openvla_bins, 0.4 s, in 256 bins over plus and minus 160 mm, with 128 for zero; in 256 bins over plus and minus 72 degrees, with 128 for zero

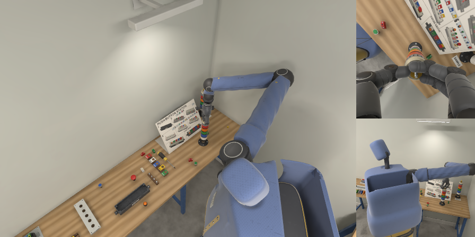R 210 14 1716, 1 66 75, -3 -75 66, 7, tips 0 -21 158, 15 -3 150, -15 19 160. Base. Camera 2386, -1 -66 -75

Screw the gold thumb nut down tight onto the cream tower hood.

129 121 121 128 128 128 62 128 120 129 128 150 133 128 137 127 128 128 128
